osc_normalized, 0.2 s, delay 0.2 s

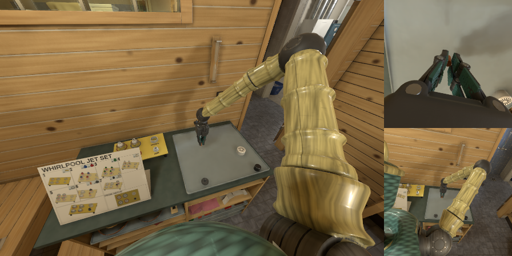R 703 -330 88, 1 1 -100, -9 -100 -1, 11. Base. Head -22 40. Camera 130 -32 753, 71 -28 -64, -37 -93 0

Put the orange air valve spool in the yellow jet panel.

[0.041, 0.178, 0.166, 0.000, 0.000, 0.000, 1.00, 0.000, 0.000, 0.000, 0.000, 0.000]
